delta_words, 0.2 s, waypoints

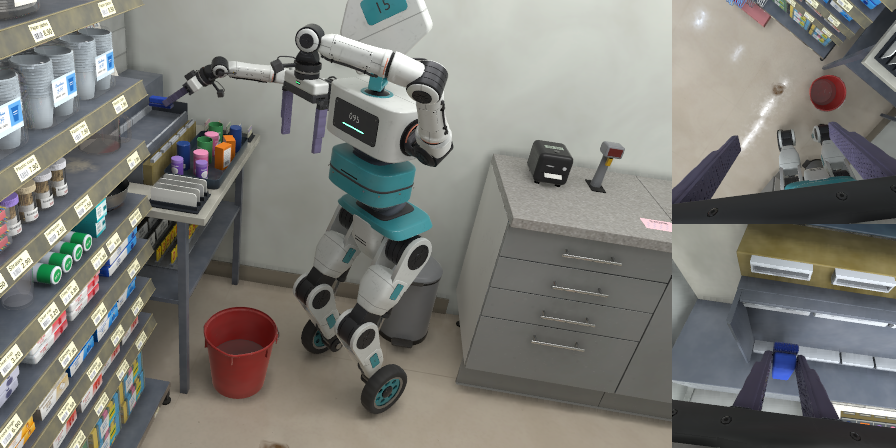R -562 780 2210, -77 63 9, -12 0 -99, 34. L -25 571 1444, 0 100 0, -62 0 78, 128. Base. Camera 952, 6 49 87, 99 -12 0

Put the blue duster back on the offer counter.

R right 1 up 30 away 10 tipaway 0 close 5 L right 0 B500500500
